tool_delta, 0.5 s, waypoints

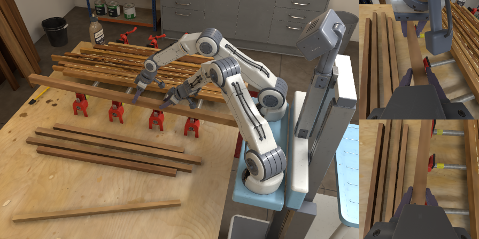R -214 1086 1306, -41 91 10, 28 2 96, 33. L -75 1082 1260, -54 75 39, 42 -17 89, 37. Camera 1297, 0 69 73, 100 0 0

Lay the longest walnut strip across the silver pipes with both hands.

R537616517499502506468 L530597554491498507464
